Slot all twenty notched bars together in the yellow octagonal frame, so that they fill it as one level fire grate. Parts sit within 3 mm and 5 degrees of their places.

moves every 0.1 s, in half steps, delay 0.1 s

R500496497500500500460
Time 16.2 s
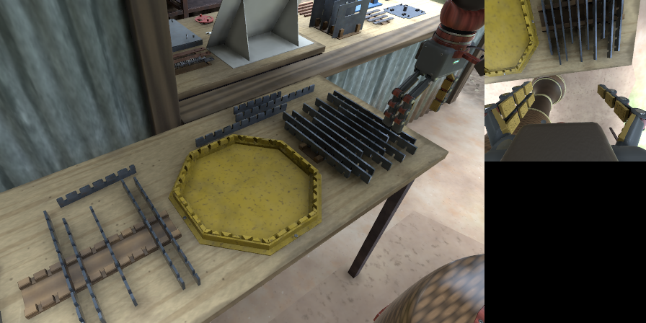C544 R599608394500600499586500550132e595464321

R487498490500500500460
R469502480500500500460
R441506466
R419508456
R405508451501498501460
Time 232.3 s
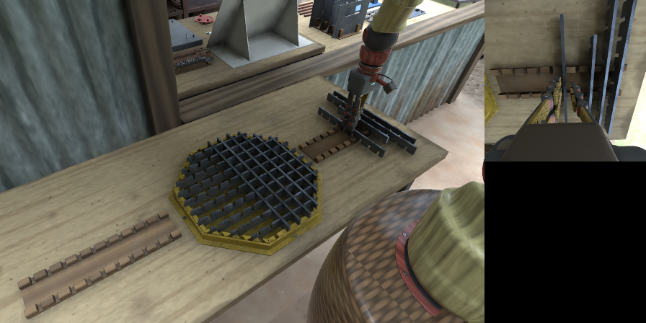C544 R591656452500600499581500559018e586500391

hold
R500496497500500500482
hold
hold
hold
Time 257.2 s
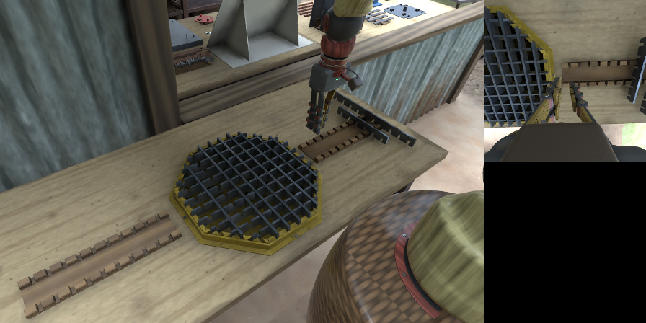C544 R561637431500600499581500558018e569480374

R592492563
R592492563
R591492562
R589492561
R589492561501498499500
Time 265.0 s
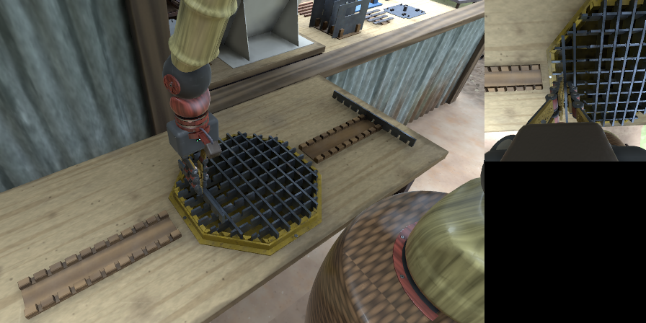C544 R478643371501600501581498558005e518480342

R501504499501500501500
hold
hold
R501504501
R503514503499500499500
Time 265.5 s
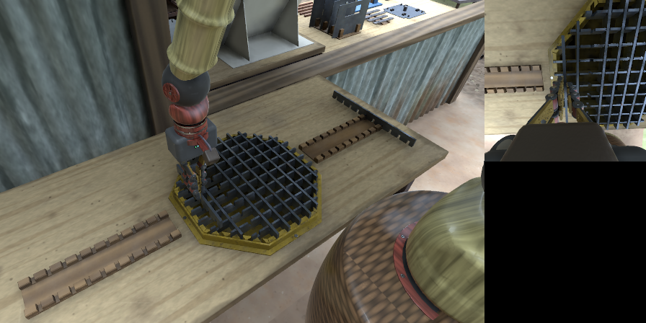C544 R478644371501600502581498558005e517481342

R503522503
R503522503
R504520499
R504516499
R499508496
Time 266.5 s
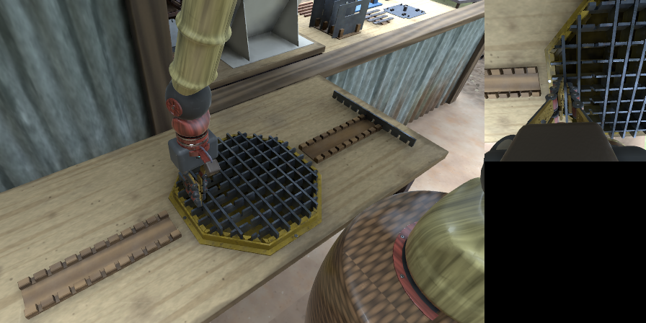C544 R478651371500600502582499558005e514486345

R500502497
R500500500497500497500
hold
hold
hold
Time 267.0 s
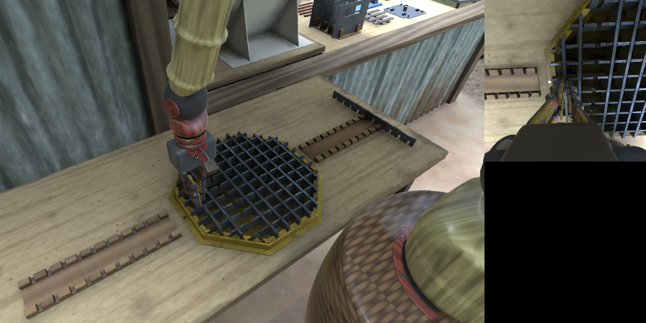C544 R478653371502600500582498558005e513487345

hold
hold
R504496501
R506496503
hold
hold
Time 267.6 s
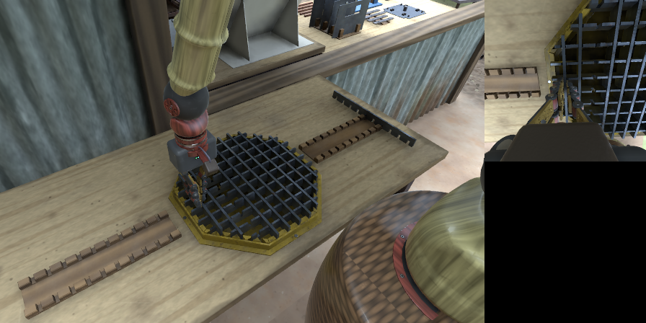C544 R478653371502600500581499558005e513487346

R506496500501500499510
R506496500501500499507
hold
hold
hold
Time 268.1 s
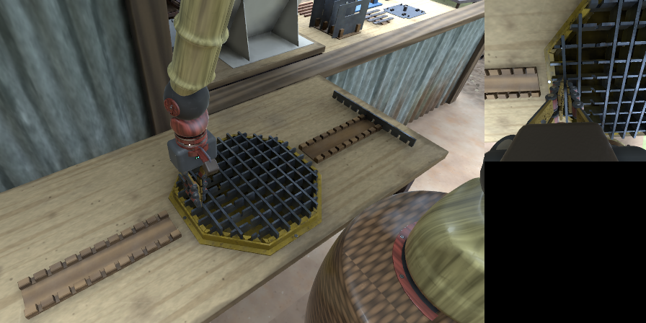C544 R478652372502600500581498558010e513487346

hold
R501498499
hold
hold
hold
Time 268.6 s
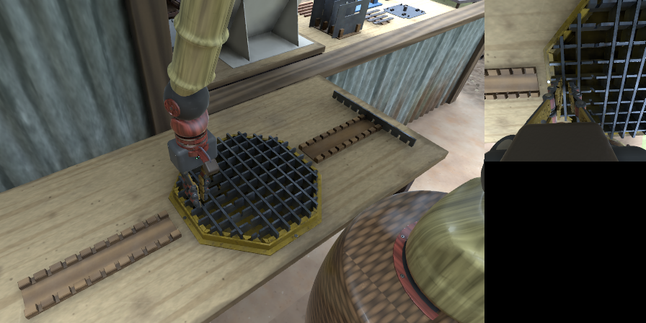C544 R478653372502600500581498558013e513488346

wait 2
R507474501500500500505
R517454508
R542442525
R572448541
R591460553
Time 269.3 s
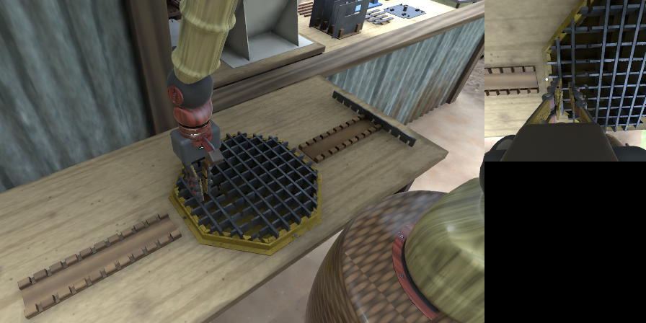C544 R484644375502600501581498558018e522480346

R599474559500500500500
R601486561
R599492562
R599494559
R602494559
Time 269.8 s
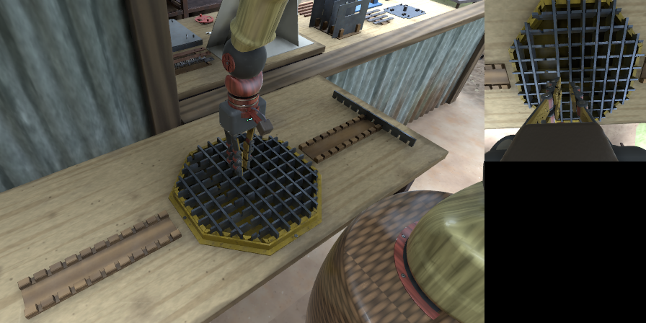C544 R508640390501600500581499558018e538476354

R602494559
R602494562
R602494562
R602494562
R601496561
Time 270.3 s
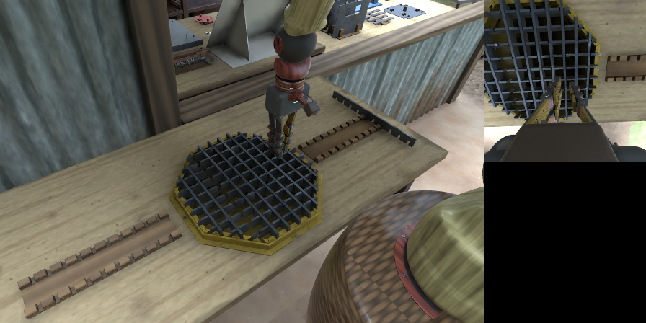C544 R533639406501600500581499558018e553476363

R601494561
R601494561
R602494562500500500500
R601494561
R601494561
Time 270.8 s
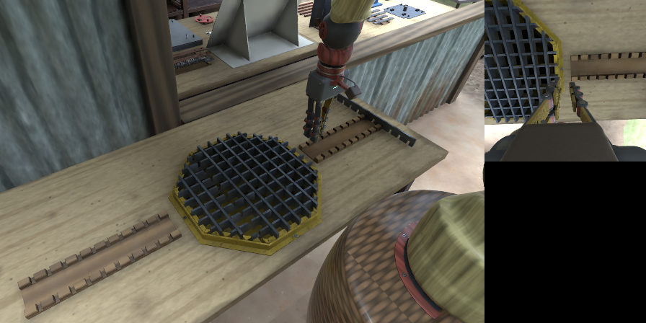C544 R559638422500600499581501558018e569478370

R599494559
R598494561
R596494559
R598494561
R599492559
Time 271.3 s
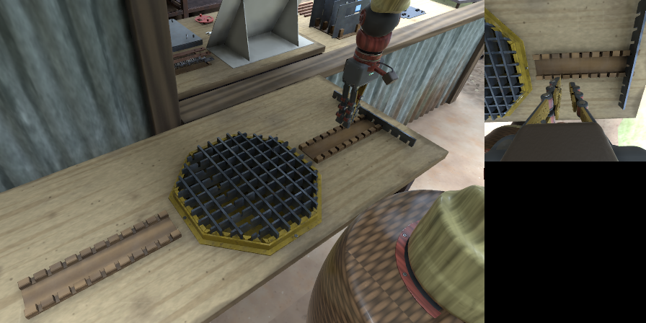C544 R584637437500600499581501558018e584483377

R598492558
R598492558
R596492559
R594494556
R586492552
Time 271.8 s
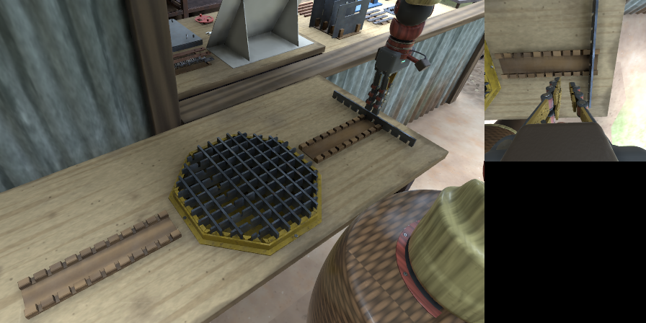C544 R609636454500600499581501558018e597491383

R568494539
R548494528
R523496511
R507494501
hold
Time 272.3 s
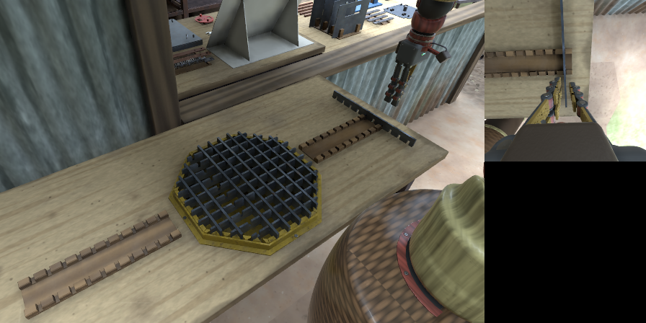C544 R622636462500600499581501558018e603495386

hold
Re504502518
Re504502518
hold
Re501504516
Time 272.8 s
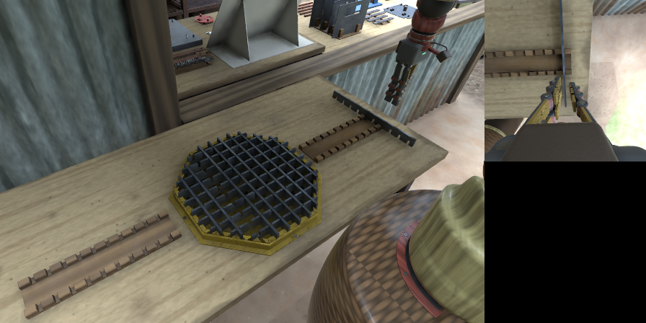C544 R623636462500600499581500558018e603495386

R494502503
R487512516
R475530531
R466548545
R466562545
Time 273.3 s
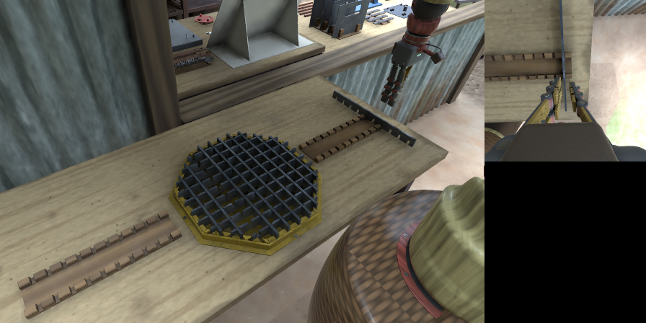C544 R619640467500600499581500558018e601502391

R475568534501498501500
R486560517
R494544503501500501500
R500524497
R500508497
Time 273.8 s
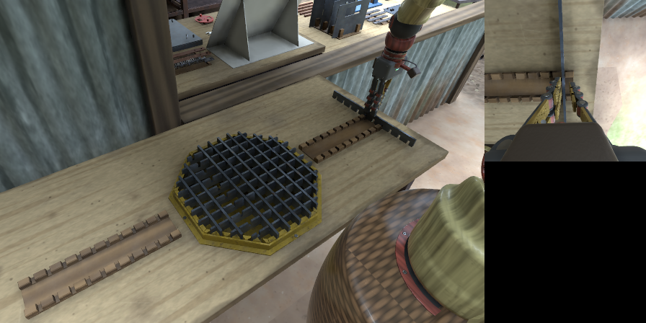C544 R615656473499600499581501559018e600514397

hold
hold
R500498497500500500482
hold
hold
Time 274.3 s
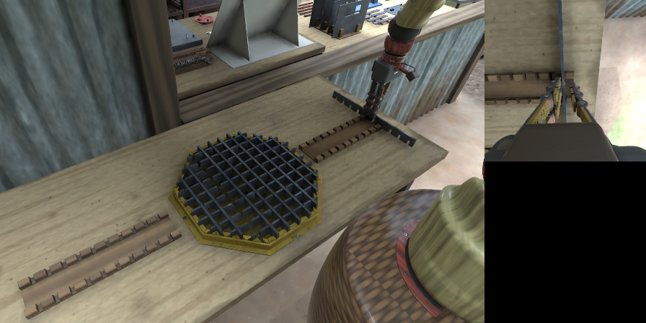C544 R615657473499600499581501559017e600515398

hold
R499494496
hold
hold
hold
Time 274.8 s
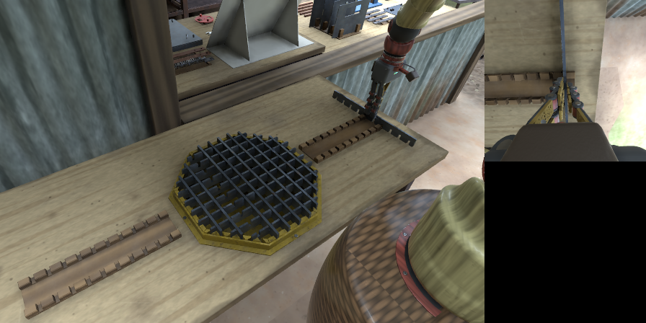C544 R614657473499600499581501558006e600515398

hold
hold
R501476499
R500452497
R494420494
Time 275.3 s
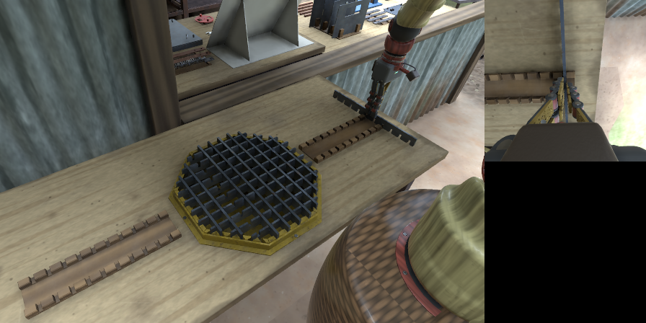C544 R615654473499600499581501558005e600512396

R482406484
R453416465
R428440445
R412466432
R409482432500500500500
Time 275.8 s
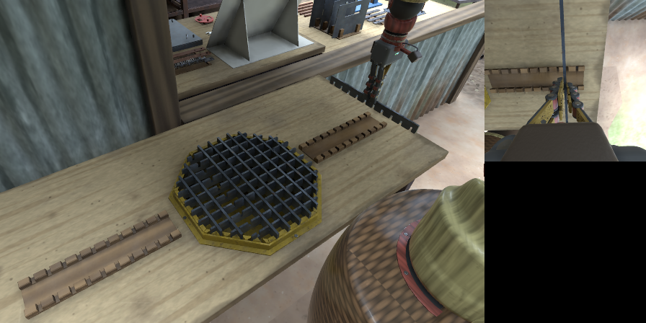C544 R602637463500600500581500558005e592494387

R409492432
R409494432
R409494430
R408494428
R408494428500500500500
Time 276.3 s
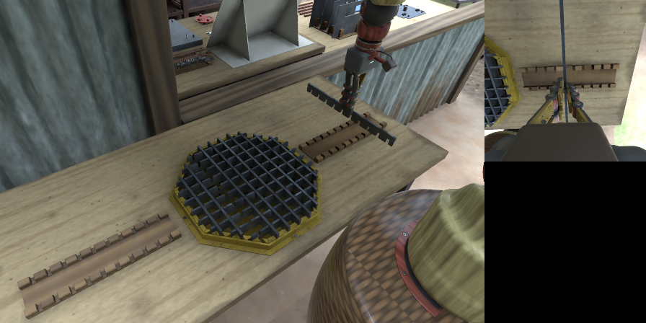C544 R579637446500600500581500558005e579485379

R408494431
R409494432
R409496432
R409496430
R409494430
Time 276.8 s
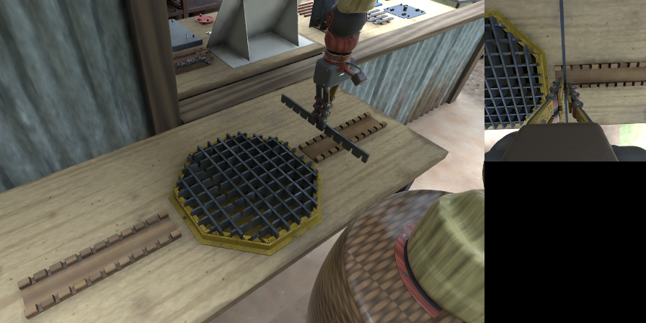C544 R555637429501600501581499558005e566479371

R409494430
R408494431
R408496431
R409496430501500501500
R408494431
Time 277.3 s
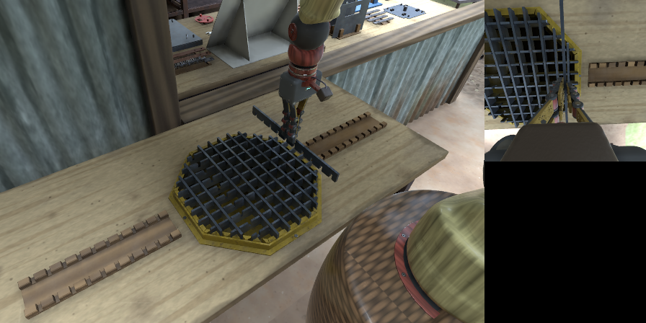C544 R532637411501600501581498558005e552476362

R409494430
R409494432
R411498431
R411498434
R412500432
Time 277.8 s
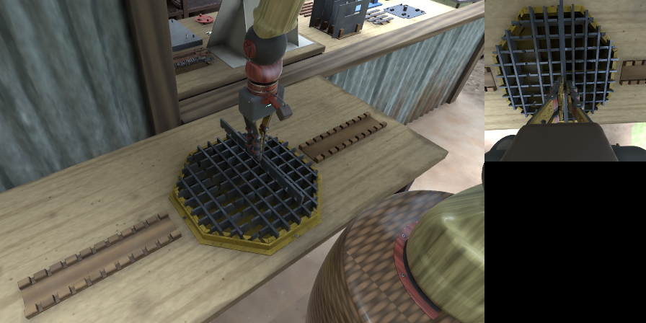C544 R509637394502600502581498558005e538475352

R415506435
R423518441
R446528461
R472530480
R491518494
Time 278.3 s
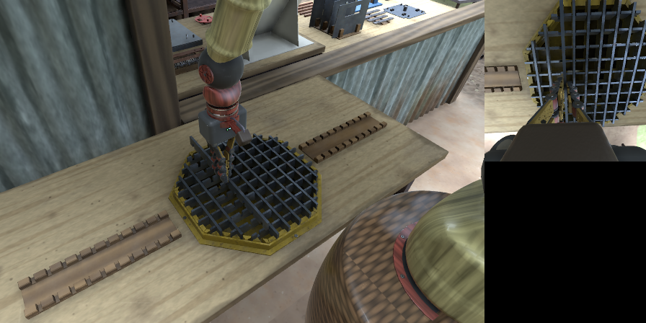C544 R492643381502600502581498558005e526479348

hold
hold
hold
R501502499
R501512501499500499500
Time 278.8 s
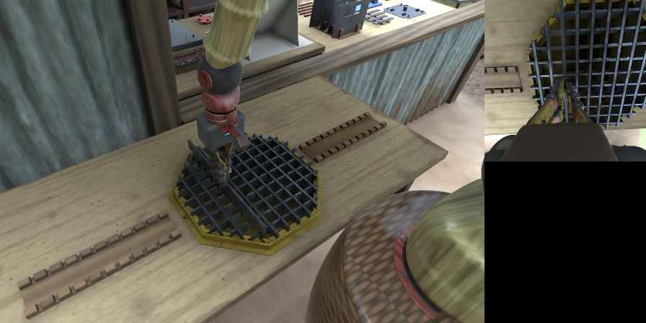C544 R492644381501600502581498558005e525480348

R503520500
R503522500
R503520500
R501514499
R499506496
